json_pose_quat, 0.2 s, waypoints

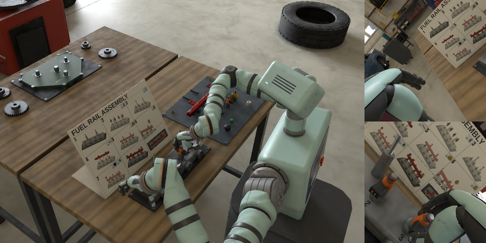R 425 33 93, 0 1 -100, 100 -7 0, 27, tips 14 18 104, 21 58 104, 4 57 104. L 357 424 273, 0 0 -100, -100 0 0, 81, tips 13 10 103, 18 -89 104, 3 -89 105. Base. Camera -67 970 1170, 35 -67 -66, -87 -49 3
{"right": {"position": [0.425, 0.033, 0.093], "rotation": [0.004, -0.732, -0.681, -0.003], "gripper": 0.027, "thumb": [0.014, 0.018, 0.104], "index": [0.021, 0.058, 0.104], "middle": [0.004, 0.057, 0.104]}, "left": {"position": [0.357, 0.424, 0.273], "rotation": [0.001, 0.707, -0.707, 0.001], "gripper": 0.081, "thumb": [0.013, 0.010, 0.103], "index": [0.018, -0.089, 0.104], "middle": [0.003, -0.089, 0.105]}, "base": [0.000, 0.000, 0.000]}

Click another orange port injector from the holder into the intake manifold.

{"right": {"position": [0.426, 0.032, 0.081], "rotation": [0.012, -0.733, -0.680, -0.001], "gripper": 0.012, "thumb": [0.016, 0.048, 0.093], "index": [0.018, 0.044, 0.101], "middle": [0.005, 0.043, 0.099]}, "left": {"position": [0.359, 0.425, 0.273], "rotation": [0.001, 0.707, -0.707, 0.000]}}
